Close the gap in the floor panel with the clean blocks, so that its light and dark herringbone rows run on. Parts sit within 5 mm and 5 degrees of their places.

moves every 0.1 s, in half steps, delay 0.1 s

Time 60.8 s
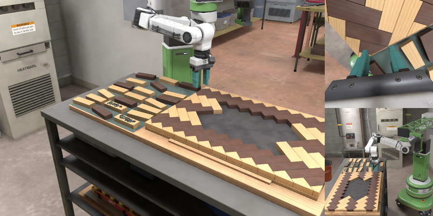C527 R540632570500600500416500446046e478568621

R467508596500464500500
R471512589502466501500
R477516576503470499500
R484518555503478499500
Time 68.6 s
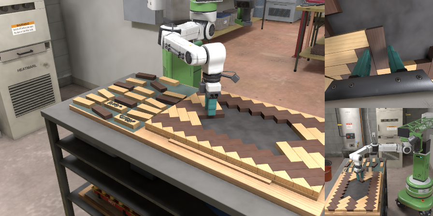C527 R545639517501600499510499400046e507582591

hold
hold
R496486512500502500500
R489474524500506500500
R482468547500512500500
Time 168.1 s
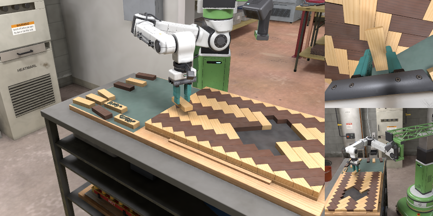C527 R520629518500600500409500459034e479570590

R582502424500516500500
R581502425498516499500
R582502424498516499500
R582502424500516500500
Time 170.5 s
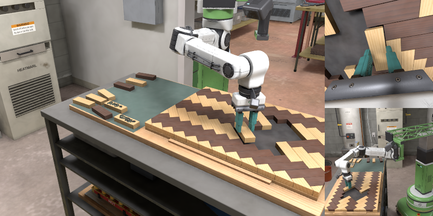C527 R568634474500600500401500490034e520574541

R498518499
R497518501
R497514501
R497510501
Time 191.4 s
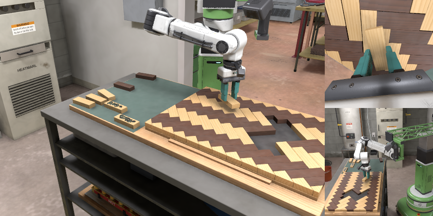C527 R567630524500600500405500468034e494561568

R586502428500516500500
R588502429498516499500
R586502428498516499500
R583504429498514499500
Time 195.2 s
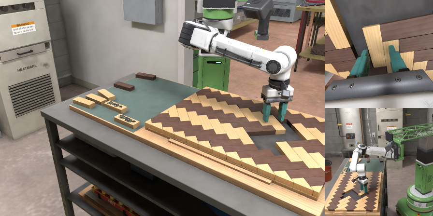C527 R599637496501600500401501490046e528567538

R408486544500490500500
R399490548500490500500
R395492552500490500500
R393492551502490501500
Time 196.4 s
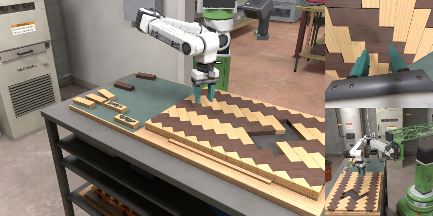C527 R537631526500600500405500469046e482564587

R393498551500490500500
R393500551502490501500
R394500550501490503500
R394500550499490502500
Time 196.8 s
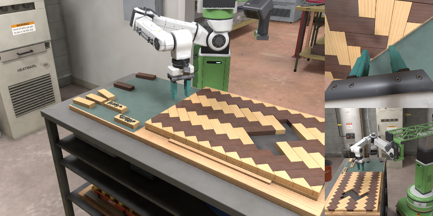C527 R514631536501600500407501462046e476566609

R395500552500490500500
R395502552500490500500
R393504551502490501500
R393504551502490501500
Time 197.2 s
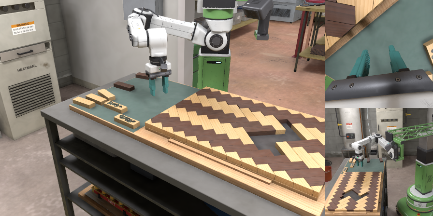C527 R492631547501600500410500456046e474570628

R393504551500490500500
R395504552499490502500
R395504552501490503500
R394506550502490501500
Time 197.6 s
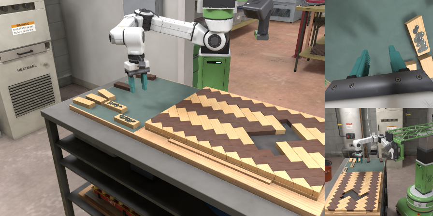C527 R470632557501600500414500449046e475573640

R393506551500490500500
R396508551500490500500
R404510548501490503500
R417514540501492503500
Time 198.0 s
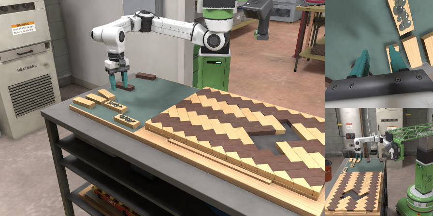C527 R447633568501600500418501443046e476576645

R439516529499494502500
R461514518500496500500
R482508508
hold
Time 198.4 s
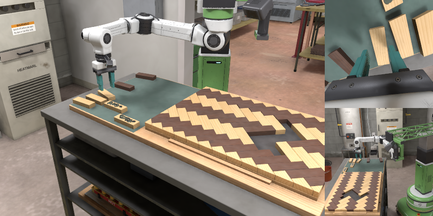C527 R434637574500600500420500439046e476579645

R500500500
hold
hold
R496498495500496500500
R491498488500492500495
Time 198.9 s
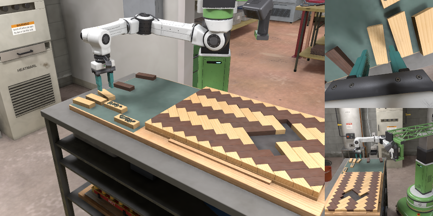C527 R433637574500600500421500439046e476579645

R479498475500486500500
R472496464500480500500
R468498458500476500500
R467502460499478502500
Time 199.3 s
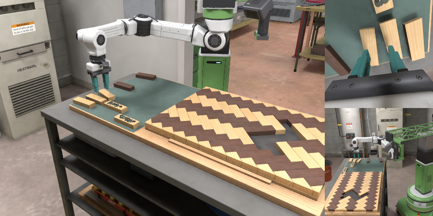C527 R428636569501600500428501430041e474580639

R473502470499482502500
R484502480499488502500
hold
R497500496500498500500
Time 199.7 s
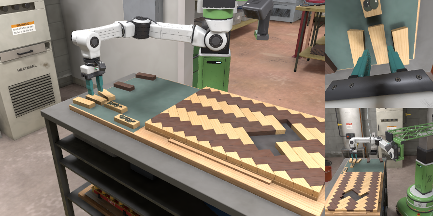C527 R424637563500600500437500423041e473581630

hold
R500500500
hold
hold
R491498495500498500505
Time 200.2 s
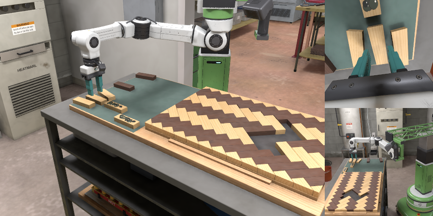C527 R424637563500600500437500422041e473581629

R480496487
R459498471500494500500
R445498463500490500500
R450500466500490500500
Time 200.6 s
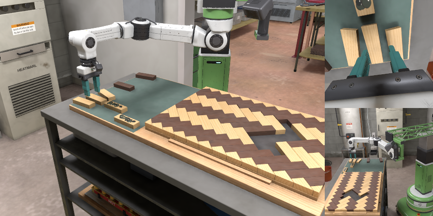C527 R419637560500600500439500421046e472581623

R466502479501494503500
R482502491501496503500
hold
hold
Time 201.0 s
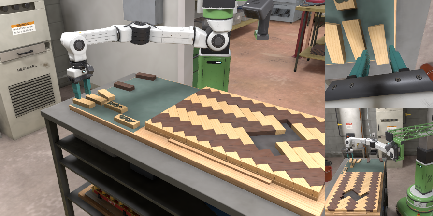C527 R412637555500600500443500418046e472583611

hold
R498514499500502500500
R499528497
R501532498
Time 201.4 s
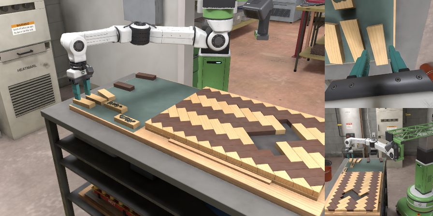C527 R411639555500600500443500418046e472583610

R502522501
R500510500
hold
hold
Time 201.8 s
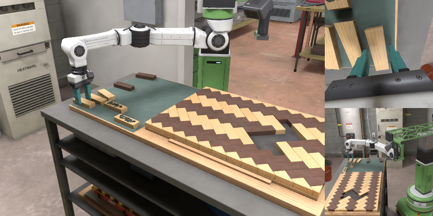C527 R411643554500600500442500418046e472586610

R500500500498500499480
hold
hold
hold
hold
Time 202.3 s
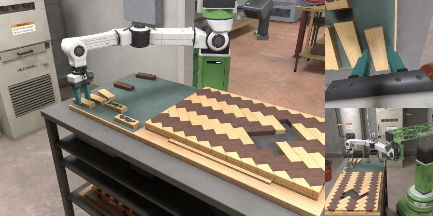C527 R411643554500600500442500418038e472586610

hold
hold
R500500500500500500491
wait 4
R502500501
hold
hold
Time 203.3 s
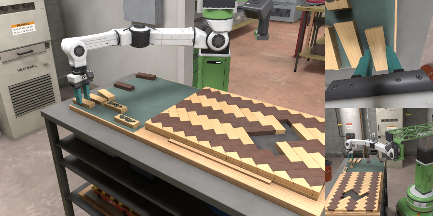C527 R411643554500600500442500418034e472586610

hold
R503484499
R509464496
R525448486500504500500
R544446478500508500500
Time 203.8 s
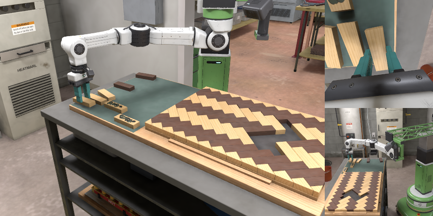C527 R412640554500600500442500418034e472584611

R566454465500510500500
R583466456500512500500
R596482447500514500500
R603490444500514500500
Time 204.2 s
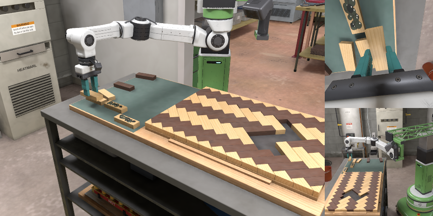C527 R425631547500600500437499422034e473578615

R603496444501516498500
R604496442501516498500
R604496442499516497500
R605496443498514499500
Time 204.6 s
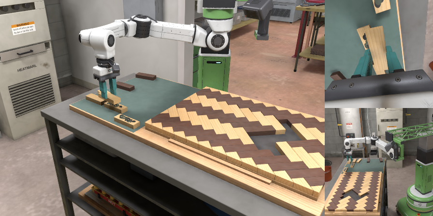C527 R446629536500600500429500430034e473576614

R605498445500516500500
R605498445500516500500
R603498444500516500500
R603496444498514499500
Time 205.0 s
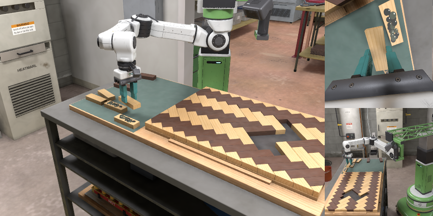C527 R468629524499600500421500438034e474574607

R604498442501514498500
R603498444501516498500
R603498444500516500500
R605498445498516499500
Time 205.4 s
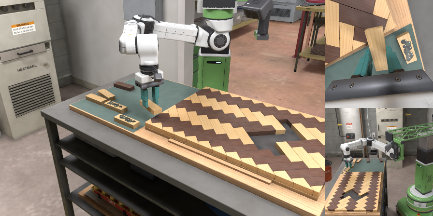C527 R490629513500600501415500447034e477572594

R605500445500516500500
R603502444500514500500
R603500444500514500500
R603500444498516499500
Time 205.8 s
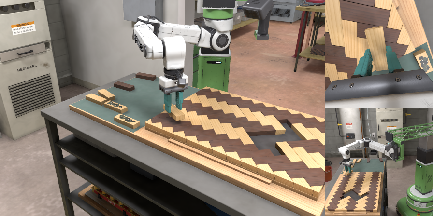C527 R511629501500600501410500457034e484571579

R603500444498516499500
R603502444500516500500
R603502444500514500500
R605502445500514500500
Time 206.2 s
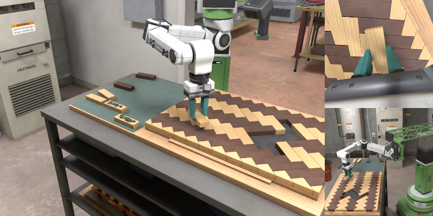C527 R533629490500600500405500468034e494570563

R605502445498516499500
R604504442497516501500
R603504444499516502500
R602504446500514500500
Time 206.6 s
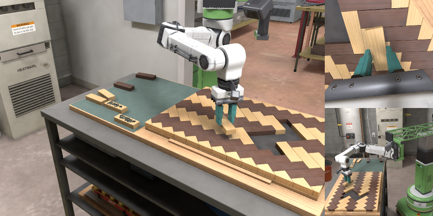C527 R555630478500600500402500478034e510571548

R590506451500512500500
R575512458498510499500
R552516471498508499500
R531516485
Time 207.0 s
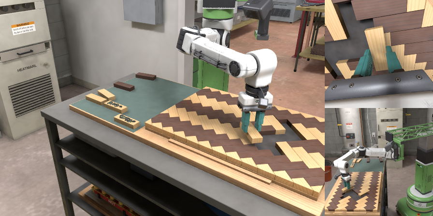C527 R574632468500600501401500487034e528574536

R513508493500502500500
hold
hold
hold
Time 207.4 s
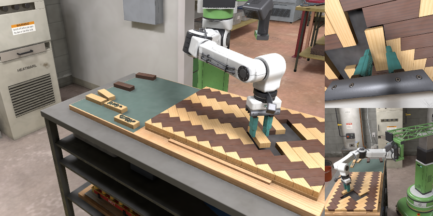C527 R578634466500600500401500490034e532575534

hold
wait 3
R498502499497502501500
R498506499
R498512499
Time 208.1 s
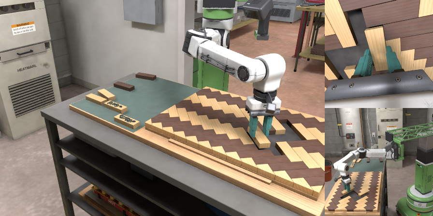C527 R578634466500600499400500490034e532575534

R500516500
R497518501498500499500
R497514501
R497508501
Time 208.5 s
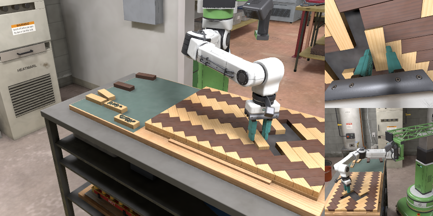C527 R577638466500600499400500490034e531577535

R498504499501500503512
hold
R498500499500500500500
hold
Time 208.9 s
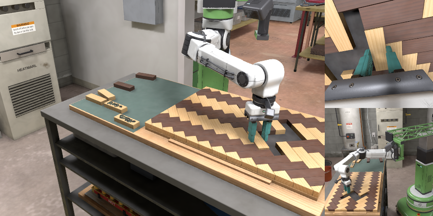C527 R577639465499600499400499490038e531577534

hold
hold
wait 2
R493488510
R481478522500498500500
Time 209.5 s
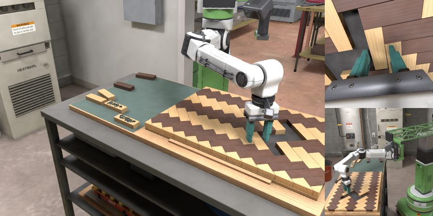C527 R577639465500600499400500490046e531578535

R462474541500492500500
R446480557500488500500
R431486574500488500500
R423488584502486501500e406490565
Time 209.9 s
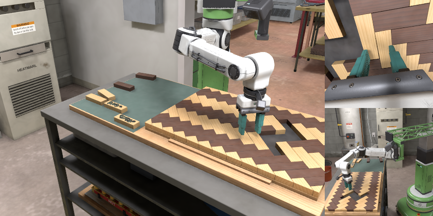C527 R570635473500600498401500485046e520574540

R421492587502484501500e409492572
R421492587503484499500
R419494588503484499500
R419494588502484501500
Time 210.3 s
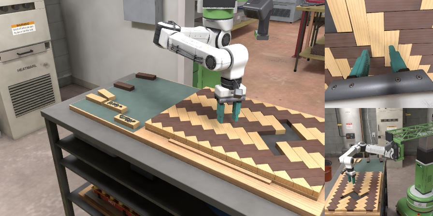C527 R554633490500600498403499475046e502571555

R420494589500484500500
R420494589501484498500
R419496588503484499500
R420496586502484501500
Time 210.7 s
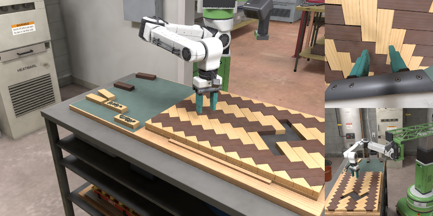C527 R537632508500600498407499464046e486570574

R420496586502484501500
R419498588502486501500
R421498587502486501500
R421498587500484500500
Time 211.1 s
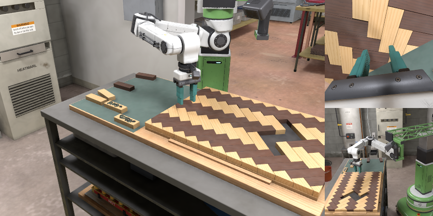C527 R520631526500600499411499454046e477570597

R421500587501484498500
R420500586503486499500
R421502587502484501500
R420502586502484501500
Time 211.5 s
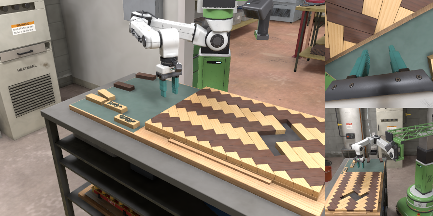C527 R503631544500600499417500444046e473572622

R420504586500484500500
R420504586500486500500
R421504587502486501500
R421504587502484501500
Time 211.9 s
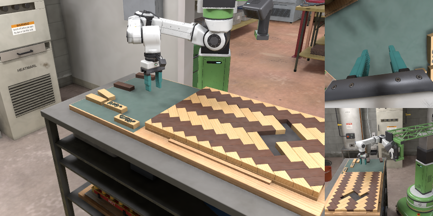C527 R487632562500600499424500435046e476576645

R420506586502484501500
R420506586500484500500
R421506587500484500500
R422506585502484501500
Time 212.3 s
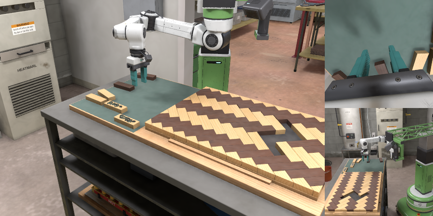C527 R470633580500600500432500427046e482579662

R428510579502486501500
R436514568502488501500
R455516551500490500500
R471514532
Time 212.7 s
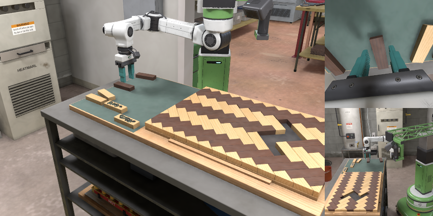C527 R455635596500600500439500421046e488582672

R485510515
hold
hold
hold
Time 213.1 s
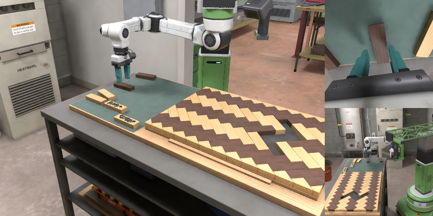C527 R451637601500600500441500419046e489583674

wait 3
R503498499
hold
hold
R500500500
hold
R500502500
R499508497500498500500
